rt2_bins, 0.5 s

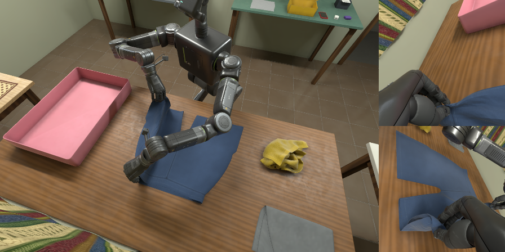R 380 17 134, 3 -6 -100, 21 98 -5, 0, tips 16 42 125, 23 58 126, 4 57 126, -13 52 122, -28 52 109. L 722 247 79, 3 -5 -100, -92 38 -4, 0, tips 15 -37 124, 21 -50 125, 4 -47 124, -12 -47 122, -28 -49 109. Base. Camera 775 612 870, -42 -39 -82, -70 71 2

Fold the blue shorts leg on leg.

0 120 148 143 124 125 128 255 128 128 128 128 128 128 128 128 128 128 128 128 128 128 128 125 138 136 124 127 128 255 128 128 128 128 128 128 128 128 128 128 128 128 128 128 128 128 128 128
